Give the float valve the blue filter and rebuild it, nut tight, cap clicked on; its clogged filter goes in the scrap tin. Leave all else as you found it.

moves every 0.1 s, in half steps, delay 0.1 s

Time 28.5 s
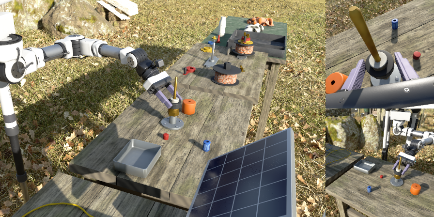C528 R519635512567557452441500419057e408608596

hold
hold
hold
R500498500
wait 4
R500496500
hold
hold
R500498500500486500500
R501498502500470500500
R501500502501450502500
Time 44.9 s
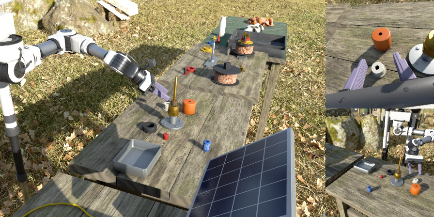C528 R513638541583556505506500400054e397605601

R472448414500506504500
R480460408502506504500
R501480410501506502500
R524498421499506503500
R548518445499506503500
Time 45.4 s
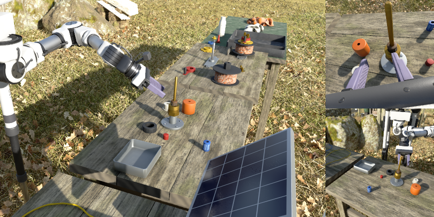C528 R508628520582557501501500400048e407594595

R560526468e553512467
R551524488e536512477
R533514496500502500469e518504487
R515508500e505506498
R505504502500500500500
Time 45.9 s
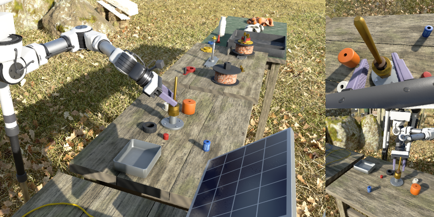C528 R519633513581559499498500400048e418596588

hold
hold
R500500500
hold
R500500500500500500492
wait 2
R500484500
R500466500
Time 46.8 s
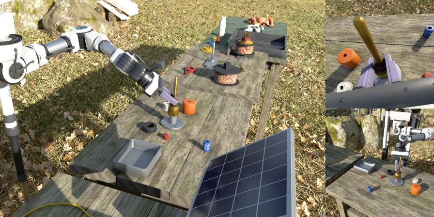C528 R520633514581559499499500400022e418597588

R500442500
R500426500500502500500
R502406499500504500500e488448497
R502394499500506500500e486442493
R502386499500506500500
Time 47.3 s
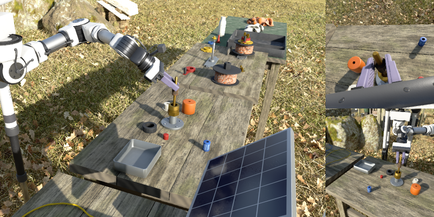C528 R520615514581559498497500400022e417589587

R499390498500506500500
R497410493499506498500
R493440485
R484480461500504500500
R470512434500506500500
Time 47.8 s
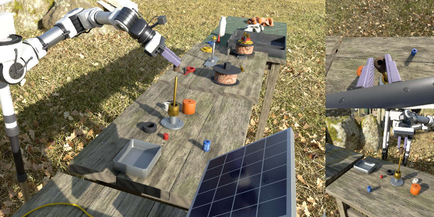C528 R519594512581558494493500400022e415578585

R461536414500508500500
R457546410500508500500
R459552409501506502500
R459554409500506500500
R459558409500508500500
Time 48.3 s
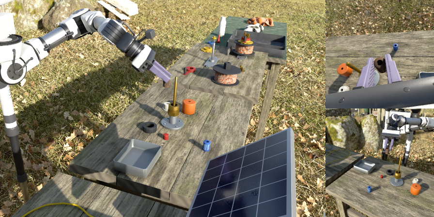C528 R509603491580559489487500401022e421578580

R458560412500508500500e543504459
R458562413501508502500
R459562415501508502500
R460566417500506500500
R462568416500506500500
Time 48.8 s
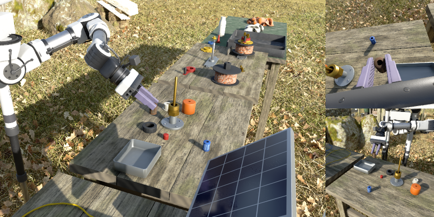C528 R499618469579559484480500402022e433579569

R464572420500506500500
R464574426500506500500
R473572444e535528451
R483562464500504500500
R493540484
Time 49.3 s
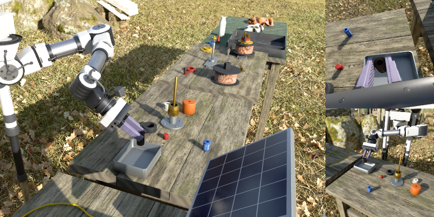C528 R490636451579558481476500403022e444587554

hold
hold
R500498500
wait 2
R500518500
R500536500
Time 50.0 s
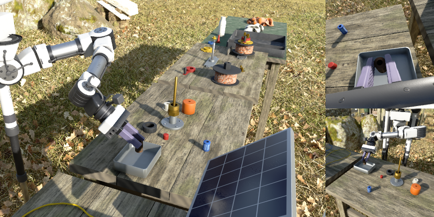C528 R490640450579559480475500403022e446589552

R500544500
R500536500
R500528500
R500524500
hold
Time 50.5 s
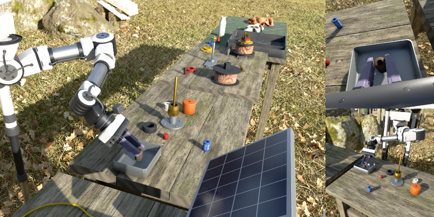C528 R490648450579559480475500403022e447594551

R500504500
hold
hold
R500502500501500502514
R500500500
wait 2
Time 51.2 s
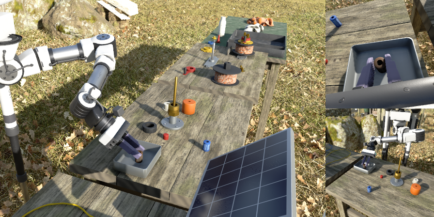C528 R490649450578559480475500403022e447595551

hold
hold
hold
hold
hold
R503470501499498498512
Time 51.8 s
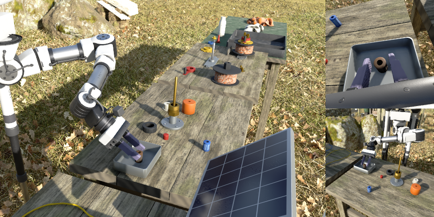C528 R490649450578559480475500403036e447595551

R509444505499494498500e493462503
R534434517499492498500
R563446533501490497500
R589468545500490496500
R597484548498490495500
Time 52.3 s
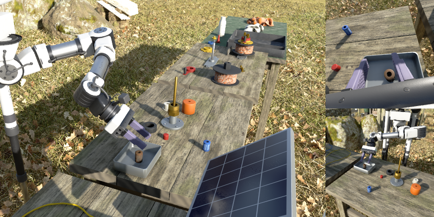C528 R496639453580558484480500402048e445589552

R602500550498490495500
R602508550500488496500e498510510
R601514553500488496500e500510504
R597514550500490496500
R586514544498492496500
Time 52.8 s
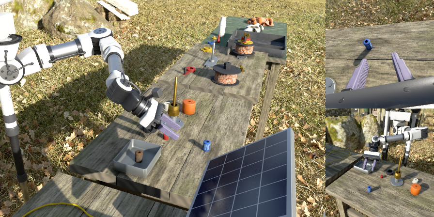C528 R521638465583555491489500401048e444591556

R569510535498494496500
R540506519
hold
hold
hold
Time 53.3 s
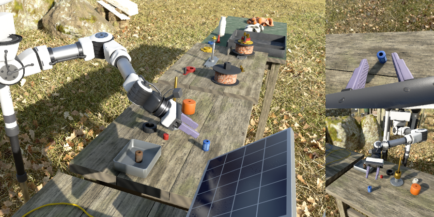C528 R536640472585553495494500400048e445595556

hold
R482500523500502500500
R465500544500504500500
R455500560500506500500e459488565
R457500550501506502500e460486558
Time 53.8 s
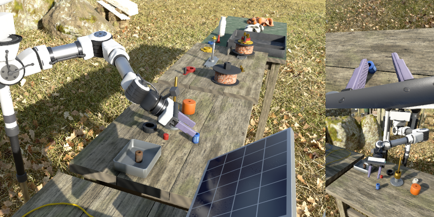C528 R532640477585553494493500400048e442595561

R474502534501504502500e473490537
hold
hold
hold
hold
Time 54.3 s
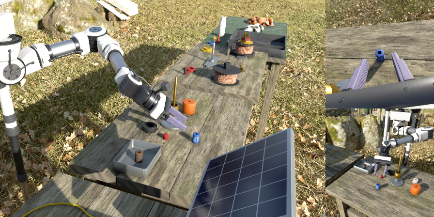C528 R527640484584553491489500401048e436593569

R520514500
R539530498
R554542498
R554540498
R540532497e517522479
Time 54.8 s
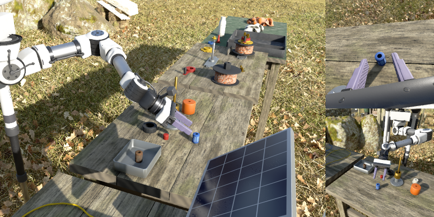C528 R533645483584553491490500401048e439597567

R525520497499500498470e509508487
R513508499e503504497
R505504502
R502502499
hold
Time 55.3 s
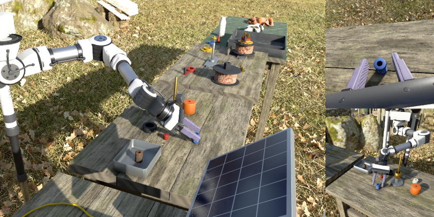C528 R539650483584553491489500401046e442600564

R500500500
hold
hold
R500500500500500500494
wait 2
R500474500
R498444501
R496414506500498500500
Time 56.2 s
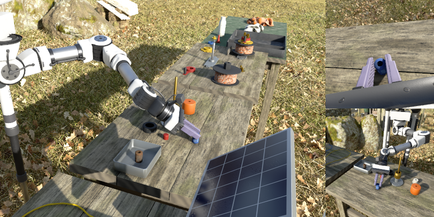C528 R540649483584553491490500401022e442600564

R493400510500496500500e485438505
R489394518500496500500e477428508
R485392524500496500500
R480396533500496500500
R475402538500496500500e466462526
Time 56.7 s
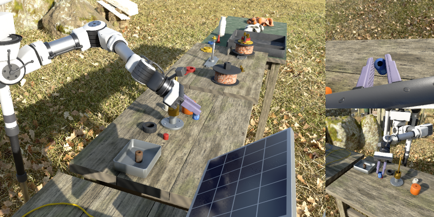C528 R537625486585553493492500400022e437585566

R470408549500496500500e462480537
R465414558500496500500e458486543
R459422565500496500500e458502548
R455434571500494500500e452504550
R454456573
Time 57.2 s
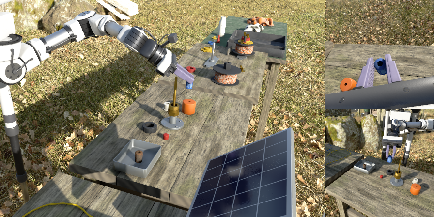C528 R529602499585553496496500400022e427579575

R458474572500496500500
R468502550
R484524527
R495526509
R501512502
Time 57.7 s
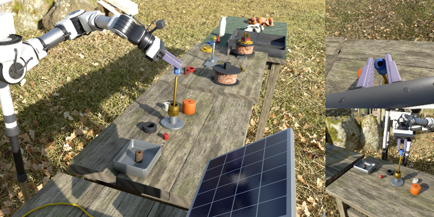C528 R520598513585553498498500400022e416581586

R499502498
hold
hold
R500508500
R500514500
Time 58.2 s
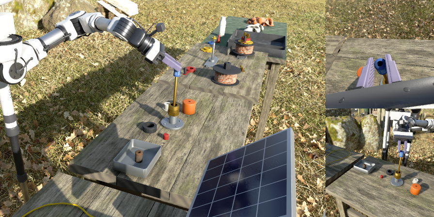C528 R520599514585553499499500400022e415581586

R503516501
R503510501
hold
R500502500
hold
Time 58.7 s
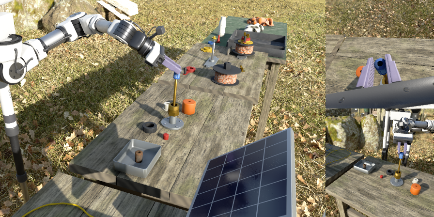C528 R521602514585553499498500400022e416583586

hold
R500518500
R500536500
R500562500
R500576500
R500586500
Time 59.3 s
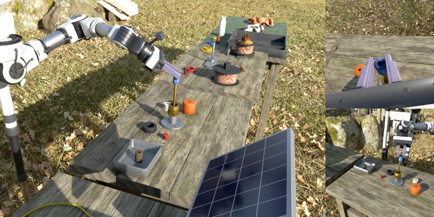C528 R520608514585553499499500400022e416586587

R500586500e505540506
R498574501
R498560501
R498544501501500502500
R500534500
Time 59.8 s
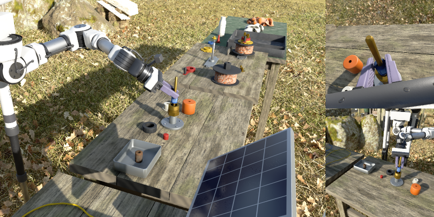C528 R520627514585553498498500400022e417596589

R500528500
R500526500
R500518500
hold
R500516500
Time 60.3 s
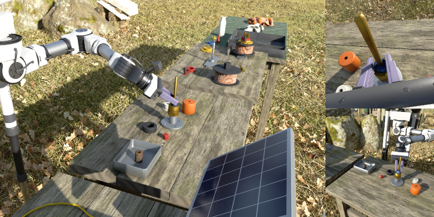C528 R520633514586552499498500400022e418600589

hold
hold
R500508500500500504514
R500502500
R500500500
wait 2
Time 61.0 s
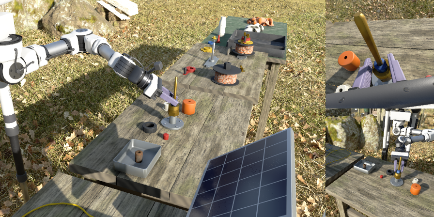C528 R520633514585553499498500400036e418600589

hold
hold
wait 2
R474498501500498500523
R448498506500496500500e474490516
R428502526500494500500
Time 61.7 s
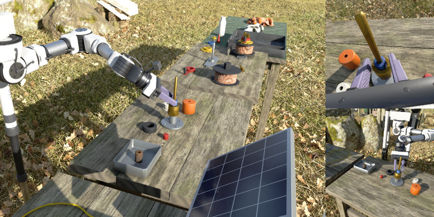C528 R517632514585553499499500400039e417600590

R430512549501494502500
R445524573501492502500
R465532588499492503500e422518540
R484538595499492503500e425516534
R493538596501492502500e430516530
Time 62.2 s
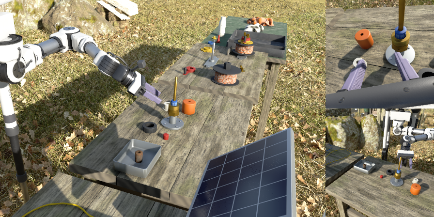C528 R504637530584554504505500400059e402601599

R495532581501494502500e442518522
R496524563500496500500e456512514
R496514535e473504508
R498506514500498500500e492502501
hold
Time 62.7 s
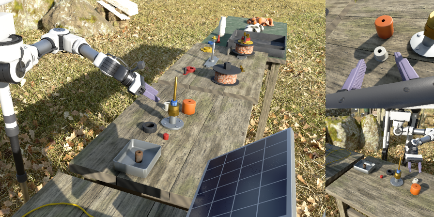C528 R503643545584554508509500400059e388604604

hold
hold
R521514502
R541530503
R555544506
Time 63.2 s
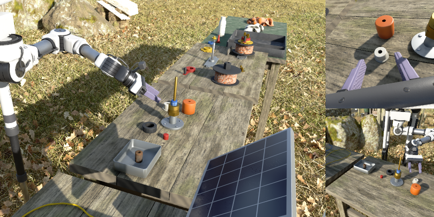C528 R506645546583555508510500400059e389605603

R555542506
R542532505e534514487
R527520501500500500467e519506494
R512510501
R506504499
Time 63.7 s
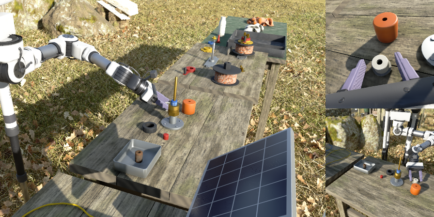C528 R516653546583555508510500400059e398610601

hold
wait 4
R500500500500500500494
hold
hold
R500472500
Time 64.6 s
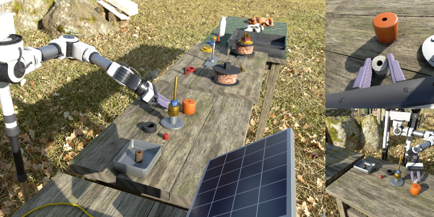C528 R517653546583555508510500400031e398611600

R499440498500502500500
R501406493e499432498
R502394486500504500500e500424496
R504386476500506500500e506420489
R506386469500506500500e509426485
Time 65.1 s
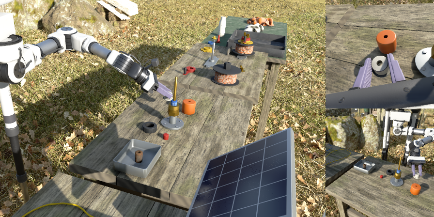C528 R517638545583555507508500400031e398600600

R505392458500506500500e515432480
R507396448500506500500e522436475
R509402437500506500500
R511410427500504500500
R514424415502504499500
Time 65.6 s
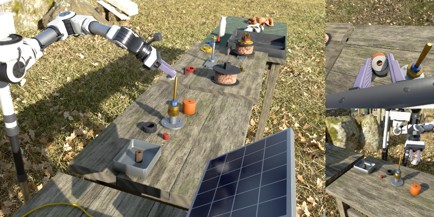C528 R518611534583555502503500400031e402583595

R514442410502506499500e562490458
R511478423e557514470
R506514447
R505540473499502498500
R500550491
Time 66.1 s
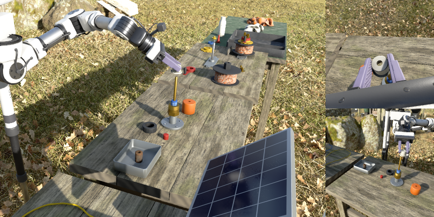C528 R520601515584555500500501400031e415580586

R500538500
hold
hold
hold
hold
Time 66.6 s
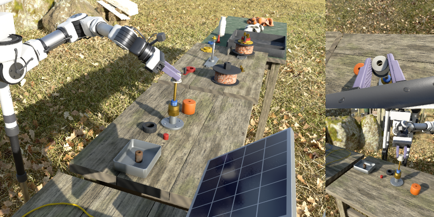C528 R521607514584554499499500400031e416584587

R500508500
R500518500
R500536500
R500552500
R500574500
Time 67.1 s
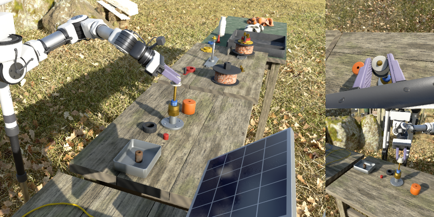C528 R521612514584554499499500400031e416586587

R498584501
R498574501e504534505
R498554501
R500538500
R499534498
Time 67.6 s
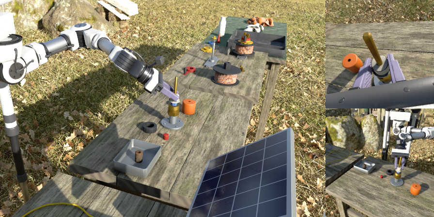C528 R520629514584554499499500400031e418594588

R500520500
hold
hold
R500502500501500502514
R500500500
hold
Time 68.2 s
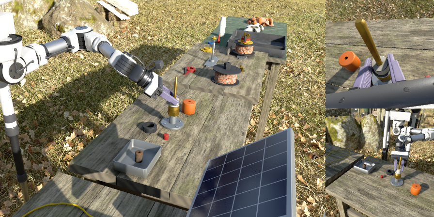C528 R521632514584554499499500400031e418597588

hold
hold
hold
hold
R474500496498496501533
R448502491498494501500
